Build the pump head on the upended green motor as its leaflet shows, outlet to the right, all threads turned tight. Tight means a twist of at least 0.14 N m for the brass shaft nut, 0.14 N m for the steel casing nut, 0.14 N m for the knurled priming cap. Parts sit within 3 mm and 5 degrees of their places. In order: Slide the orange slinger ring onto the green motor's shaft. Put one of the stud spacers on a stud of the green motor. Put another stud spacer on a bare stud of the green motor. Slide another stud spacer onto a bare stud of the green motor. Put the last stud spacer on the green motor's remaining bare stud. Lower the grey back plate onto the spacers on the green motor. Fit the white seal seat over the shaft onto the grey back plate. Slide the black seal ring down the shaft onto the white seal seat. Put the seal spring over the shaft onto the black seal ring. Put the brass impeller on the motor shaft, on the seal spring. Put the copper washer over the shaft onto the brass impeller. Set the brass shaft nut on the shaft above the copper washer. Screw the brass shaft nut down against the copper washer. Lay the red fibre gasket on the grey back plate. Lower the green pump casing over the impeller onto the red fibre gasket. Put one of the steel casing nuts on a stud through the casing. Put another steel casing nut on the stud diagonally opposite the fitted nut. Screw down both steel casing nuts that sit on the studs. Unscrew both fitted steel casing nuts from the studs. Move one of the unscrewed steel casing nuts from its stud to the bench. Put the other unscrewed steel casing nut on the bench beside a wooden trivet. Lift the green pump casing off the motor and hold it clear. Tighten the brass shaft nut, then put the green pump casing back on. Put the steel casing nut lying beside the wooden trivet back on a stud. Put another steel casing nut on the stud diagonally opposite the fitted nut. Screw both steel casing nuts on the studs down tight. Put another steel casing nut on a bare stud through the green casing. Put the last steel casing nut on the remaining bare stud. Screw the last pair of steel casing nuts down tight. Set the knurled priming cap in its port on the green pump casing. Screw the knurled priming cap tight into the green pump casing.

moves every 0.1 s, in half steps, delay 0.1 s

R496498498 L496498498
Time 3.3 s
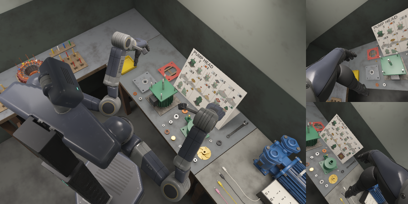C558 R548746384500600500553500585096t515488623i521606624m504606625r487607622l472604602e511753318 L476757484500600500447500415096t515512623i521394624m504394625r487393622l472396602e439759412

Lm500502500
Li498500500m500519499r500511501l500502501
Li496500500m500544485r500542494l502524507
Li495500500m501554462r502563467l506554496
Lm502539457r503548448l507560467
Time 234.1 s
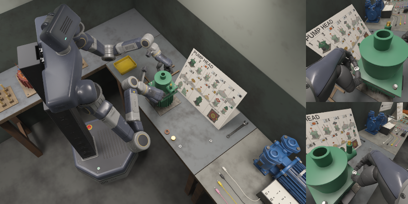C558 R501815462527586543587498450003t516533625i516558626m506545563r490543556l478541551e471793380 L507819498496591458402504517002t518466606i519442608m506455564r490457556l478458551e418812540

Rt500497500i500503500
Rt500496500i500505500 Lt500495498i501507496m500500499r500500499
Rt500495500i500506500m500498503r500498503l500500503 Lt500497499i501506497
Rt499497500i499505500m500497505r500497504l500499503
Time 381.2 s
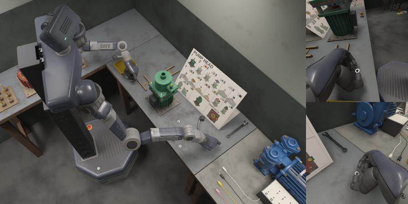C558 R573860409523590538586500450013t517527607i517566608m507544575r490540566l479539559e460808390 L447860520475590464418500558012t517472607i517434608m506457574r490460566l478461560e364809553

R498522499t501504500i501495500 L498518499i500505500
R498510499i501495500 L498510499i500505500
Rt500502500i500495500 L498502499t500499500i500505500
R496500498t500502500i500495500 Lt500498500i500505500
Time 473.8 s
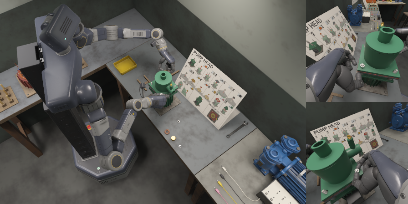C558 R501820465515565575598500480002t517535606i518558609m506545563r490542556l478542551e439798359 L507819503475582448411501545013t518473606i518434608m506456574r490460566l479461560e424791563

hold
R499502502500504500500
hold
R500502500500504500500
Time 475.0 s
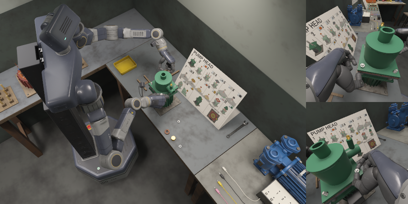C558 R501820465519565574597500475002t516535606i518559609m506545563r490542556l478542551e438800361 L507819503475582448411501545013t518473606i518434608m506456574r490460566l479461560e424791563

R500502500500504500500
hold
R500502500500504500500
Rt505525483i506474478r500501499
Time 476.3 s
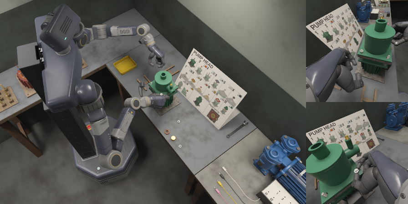C558 R501820463520565573596500473007t516532606i518561609m506545563r490543556l478542551e437800360 L491817514484585450405500531013t517473606i518434608m506456574r490460566l479461560e403795570

R511500457494484498500i499503499m500498507r500499506l500498505 L478524511
R525520450490476498500m500500506r500500504l500499503 L494520504
R530538441487470499500m500500505r500500502l500500502e530384447
R531544435486466497500t500501500r500500502l501500502e539374457
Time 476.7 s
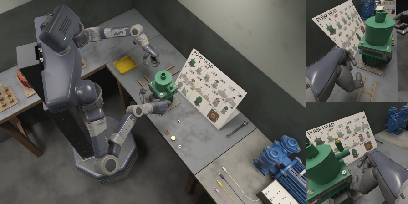C558 R503820452514568572599497484014t517527607i517568608m506543571r490541561l478539555e436786349 L486821518487586451403500526013t517473606i518434608m506456574r490460566l479461560e395799569

R529544434486466497500r500500502
R529544434486468497500r500500502l501500502
R530544437486466497500r500500502l500500502
R530544437486466497500r500500502
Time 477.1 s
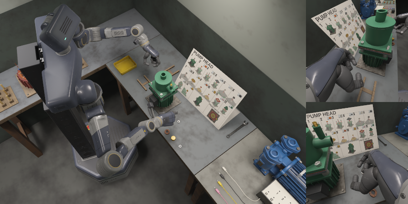C558 R511832436496576565599495512013t517527607i517567608m506543574r490540564l479539558e449756344 L486821518486586451404500526013t517473606i518434608m506456574r490460566l479461560e395799569

R530544437486466497500l500500501
R530544437486466497500r500500501
R527544438486468497500
R527544438486468497500e538514524
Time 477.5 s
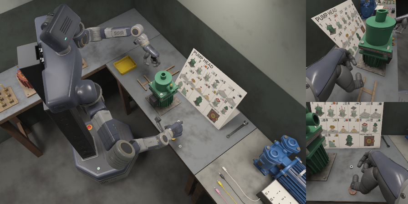C558 R517841423484582555594495535013t517528607i517567608m506543574r490540566l479539559e459748349 L486821518486586451404500526013t517473606i518434608m506456574r490460566l479461560e395799569

R529544440486466497500e525538519 Le504500502
R529544440486466497500e519554516
R527544440486468497500e520556521
R521538448488474497500e518556520
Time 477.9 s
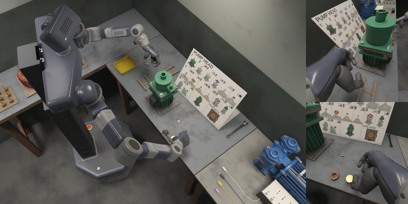C558 R524852408473588540580497560013t517528607i517567608m506543574r490540566l479539559e466758354 L486821518486586451404500526013t517473606i518434608m506456574r490460566l479461560e395799569

R516528461490480498500e514544519
R508514480
R502502494498496499500
hold
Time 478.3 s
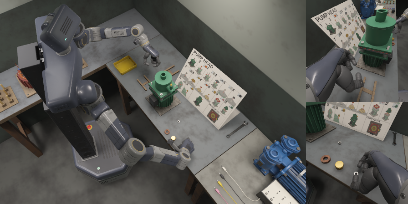C558 R527858400470590531572500569013t517528607i517567608m506543574r490540566l479539559e467763357 L486821518486586451404500526013t517473606i518434608m506456574r490460566l479461560e395799569

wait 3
R500498500
hold
R499498502
hold
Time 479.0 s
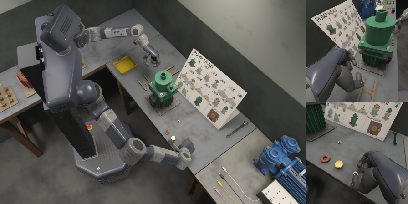C558 R527858400469590531572500570013t517528607i517567608m506543574r490540566l479539559e467764357 L486821518486586451404500526013t517473606i518434608m506456574r490460566l479461560e395799569

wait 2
R496512500e493516501
R493524501501502498500t501504500i501495500e489536500
R494526500 L497500501
R496520500i501494500
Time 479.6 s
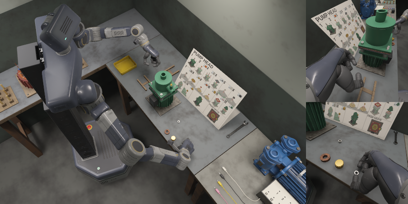C558 R526861401470590531572500569011t517528607i517566608m506543574r490540566l479539559e466767357 L486821518486586451404500526013t517473606i518434608m506456574r490460566l479461560e395799569

Rt500502500i501494500
R499502502i501494500
Rt500502500i501494500
Rt500500499i500499499
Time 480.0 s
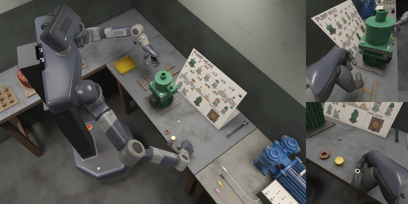C558 R526864401470590532572500569004t518532607i519558609m506543574r490540566l479539559e466770358 L486821518486586451404500526013t517473606i518434608m506456574r490460566l479461560e395799569

Rt500502498i500497497m500500499r500500499
Rt501506496i501494495m500500497r500500497l501500498
Rt501508496i501492496
Ri501492496m500500497r500500497l501501497e492514499
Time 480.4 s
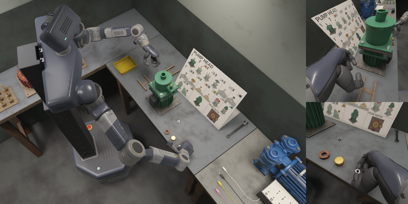C558 R526864401470590532572500569002t518533606i519557608m506543573r490540565l479539559e466770358 L486821518486586451404500526013t517473606i518434608m506456574r490460566l479461560e395799569

Rt500508496i501490495m500500497r500500497e480526496
Ri502490495m500500497r500500497l500500498e480532496
Rm500500497r500500497l500500498e481532499
Re480534501
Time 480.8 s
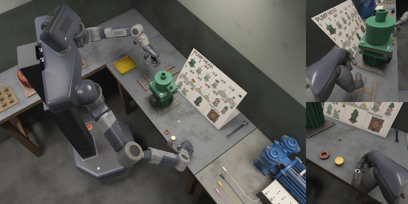C558 R526864401470590532572500569002t518534606i518557608m506543569r490540561l479540555e462774357 L486821518486586451404500526013t517473606i518434608m506456574r490460566l479461560e395799569

Rm500500497r500501497l500501498e481534503
hold
Re497512503
Rm500501498r500501498l500501498
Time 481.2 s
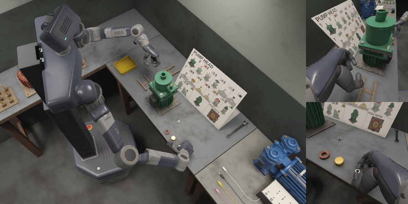C558 R526864400470590532572500569002t518534606i519557608m506543565r490541558l479540553e458781357 L486821518486586451404500526013t517473606i518434608m506456574r490460566l479461560e395799569

hold
hold
R497466501m500501499r499502499
R497432501
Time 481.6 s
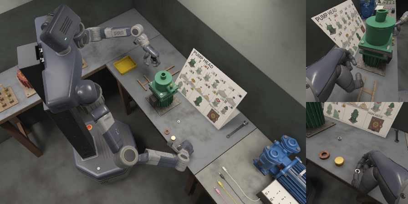C558 R526864401470590532572500569002t518534606i519557608m506544563r490542556l478541551e458781357 L486821518486586451404500526013t517473606i518434608m506456574r490460566l479461560e395799569

R498410499
R497402501
R497398501
R497398501
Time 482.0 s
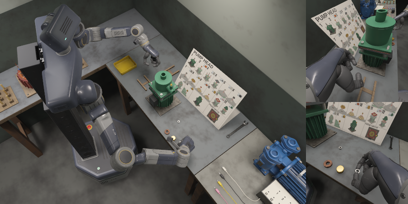C558 R526846401470590531572500569003t518534606i519557608m506545563r490543556l478541551e455770350 L486821518486586451404500526013t517473606i518434608m506456574r490460566l479461560e395799569

R498398499
R497398501
R497398501
R497400501
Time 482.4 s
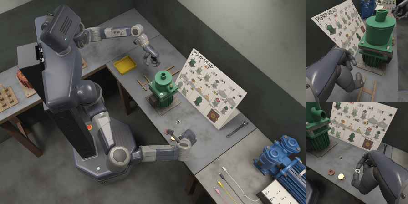C558 R526824401471590531572500569003t518534606i519557608m506545563r490543556l478541551e453756346 L486821518486586451404500526013t517473606i518434608m506456574r490460566l479461560e395799569

R497400501
R496398500
R497398501
R497404501
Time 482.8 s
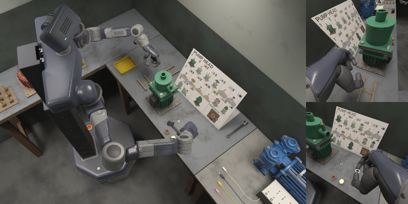C558 R526802400470590531572500569003t518534606i519557608m506545563r490543556l478541551e450743345 L486821518486586451404500526013t517473606i518434608m506456574r490460566l479461560e395799569

R497420501
R499438502
R499466502
R497488501
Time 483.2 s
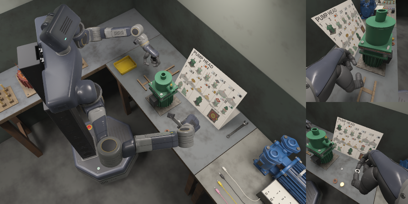C558 R526785401470590531572500569003t518534606i519557608m506545563r490543556l478541551e449734346 L486821518486586451404500526013t517473606i518434608m506456574r490460566l479461560e395799569

hold
hold
hold
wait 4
Re503518497
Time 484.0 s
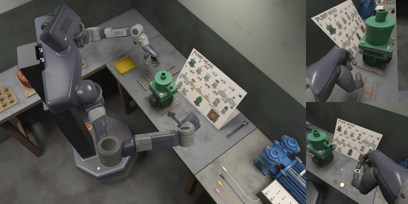C558 R526784401470590532572500569003t518534606i519557608m506545563r490543556l478541551e449733346 L486821518486586451404500526013t517473606i518434608m506456574r490460566l479461560e395799569

Re502530494
Re502536494
hold
hold
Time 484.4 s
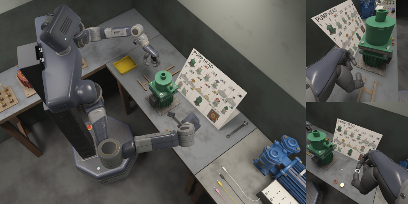C558 R526784401470590532572500569003t518534606i519557608m506545563r490543556l478541551e449738345 L486821518486586451404500526013t517473606i518434608m506456574r490460566l479461560e395799569

R496498500
hold
hold
hold
B500499502
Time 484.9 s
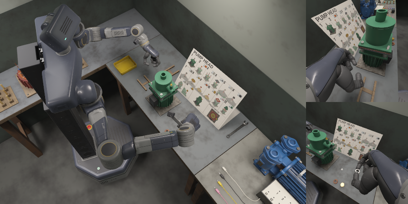C558 R526784401470590532572500569003t518534606i519557608m506545563r490543556l478541551e449739345 L486821518486586451404500526013t517473606i518434608m506456574r490460566l479461560e395799569

B499494507
B498486515
B497478523
B496471531
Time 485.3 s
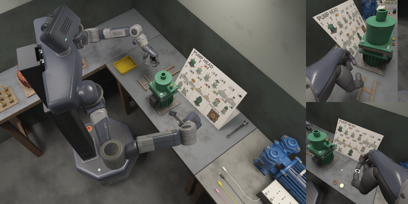C558 R529783402469590530569500572003t518534606i519557608m506545563r490543556l478541551e455739342 L484821517489586450403500522013t517473606i518434608m506456574r490460566l479461560e391799564

B495464538
B495457545
B495451552
R501500498 B495447558
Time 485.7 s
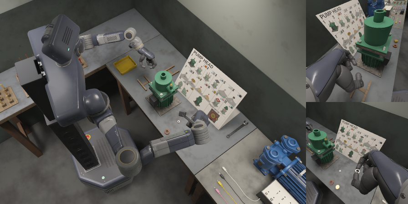C558 R537783403466590527561500579003t518534606i519557608m506545563r490543556l478541551e467739337 L480821513494586449401500511013t517473606i518434608m506456574r490460566l479461560e384799552

B494442562
B494439565
B494436568
B494434570
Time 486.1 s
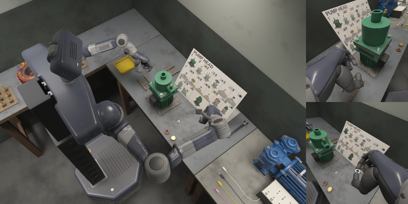C558 R551783408461590520544500590003t518534606i519557608m506545563r490543556l478541551e495739330 L474821505504586449400500492013t517473606i518434608m506456574r490460566l479461560e373799526

B494433571
B494433571
B494434570
B494437568
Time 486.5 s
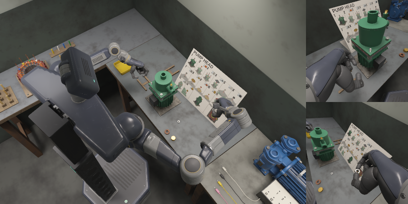C558 R567784418458590510522500598003t518534606i519557608m506545563r490543556l478541551e535739330 L469821494516586452405500468013t517473606i518434608m506456574r490460566l479461560e365799486

B495440565
B495443561
B495447556
B495453551
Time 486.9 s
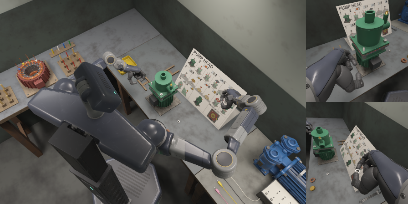C558 R578784429456590502503500600003t518534606i519557608m506545563r490543556l478541551e562739336 L467821485525586456413500451013t517473606i518434608m506456574r490460566l479461560e366799458

B495459544
B495466537
B496473530
B498480522
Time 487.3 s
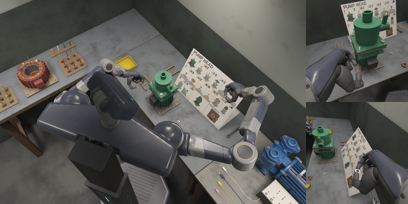C558 R583784436456590497492500600003t518534606i519557608m506545563r490543556l478541551e575739341 L467821479529586459419500442013t517473606i518434608m506456574r490460566l479461560e369799443

B499487513
B499495505
hold
hold
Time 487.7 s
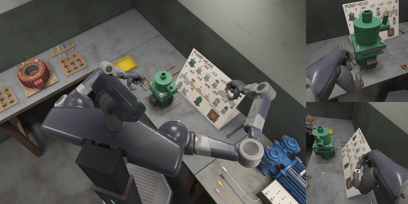C558 R584784438457590495489500599003t518534606i519557608m506545563r490543556l478541551e582739344 L467821478530586459421500439013t517473606i518434608m506456574r490460566l479461560e371799436

L496498498
hold
hold
hold
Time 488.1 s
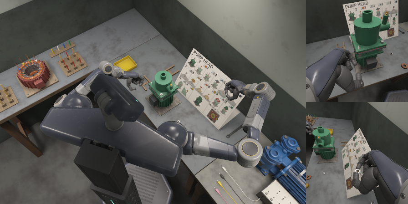C558 R584784438457590496489500599003t518534606i519557608m506545563r490543556l478541551e581739344 L466821478531586459420500439013t517473606i518434608m506456574r490460566l479461560e371799437

Rt500508496i502489493
hold
hold
L511508463
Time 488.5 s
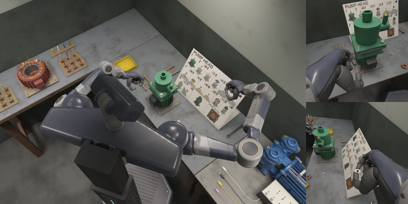C558 R584784438457590496489500599003t518534606i518557608m506545563r490543556l478541551e581739344 L466821478531586460420500439013t517473606i518434608m506456574r490460566l479461560e371799437

L523516427502498501500
L532522405502496501500
L536524396502496501500e505534450
L535526393502496501500
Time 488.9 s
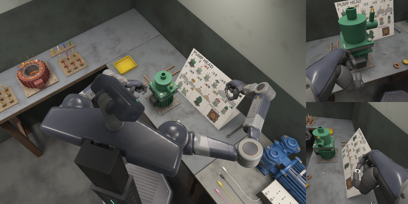C558 R584784438457590495489500599003t518534606i518557608m506545563r490543556l478541551e581739344 L472825462531587461422500438013t517473606i518434608m506456574r490460566l479461560e371804430

L536524396502496501500
L543526399501496503500
L555530408501496503500
L572532428504496502500
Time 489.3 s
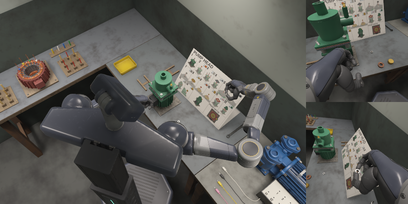C558 R584784438457590495489500599003t518534606i518557608m506545563r490543556l478541551e582739344 L482831440531588463424500435013t517473606i518434608m506456574r490460566l479461560e374812418

L585534450504496502500
L580530478504496502500
L569524500
L560524507501496503500e562514506
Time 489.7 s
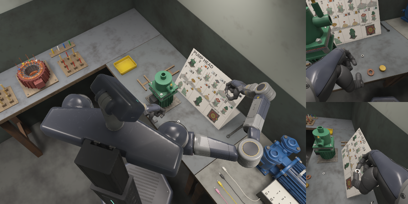C558 R584784438457590495489500599003t518534606i518557608m506545563r490543556l478541551e582739344 L499838432531589466426500433013t517473606i518434608m506456574r490460566l479461560e390820412

L561526514e547494554
L569522526502496501500e545482581
L577522529503496499500e554476580
L577536527503496499500e558476565
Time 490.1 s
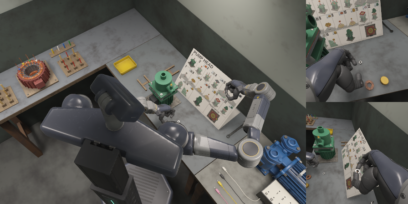C558 R584784438457590495489500599003t518534606i518557608m506545563r490543556l478541551e582739344 L516845436530590467427499432013t517473606i518434608m506456574r490460566l479461560e405818425

L571552527503496499500e555478544
L546558519e537490519
L521554511e517500500
L504534506e504502495
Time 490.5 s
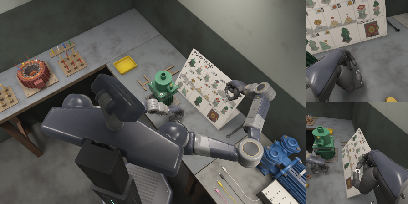C558 R584784438457590496489500599003t518534606i518557608m506545563r490543556l478541551e581739344 L527857439530590468428499431013t517473606i518434608m506456574r490460566l479461560e414816431

Le501500498
L497498503503498499500
hold
hold
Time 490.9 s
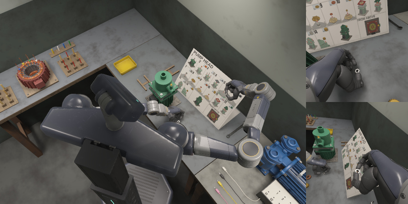C558 R584784438457590496489500599003t518534606i518557608m506545563r490543556l478541551e581739344 L527858440531590469429500430013t517473606i518434608m506456574r490460566l479461560e413816430

hold
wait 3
L500498500
hold
L498498499
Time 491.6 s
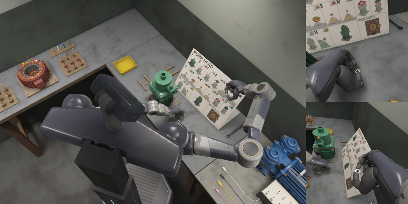C558 R584784438457590496489500599003t518534606i518557608m506545563r490543556l478541551e582739344 L527858440531590469429500430013t517473606i518434608m506456574r490460566l479461560e414816430

hold
L496506498
L496518498498500499500
L496526498t500495500i500505500
L496522498
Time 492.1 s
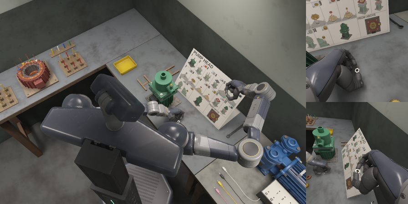C558 R584784438457590496489500599003t518534606i518557608m506545563r490543556l478541551e582739344 L527861440531590468429500430012t517473606i518434608m506456574r490460566l479461560e413816430

L496514498i500505500
L498506499t500498500i501505500
Li501505500
Lt500498500i501505500
